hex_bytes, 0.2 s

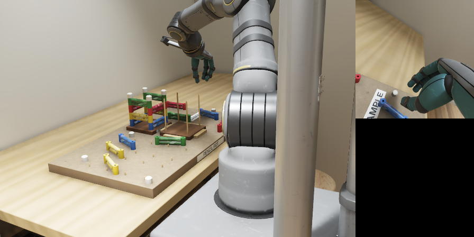R 61 273 1249, -7 98 21, 74 -9 67, 19, tips 13 24 105, 18 55 106, 3 55 105. Base. Camera 1230, -1 31 95, 100 5 0

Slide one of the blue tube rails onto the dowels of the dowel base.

7F58058BB7F27B0824C3E800800800800800800800800800800800800
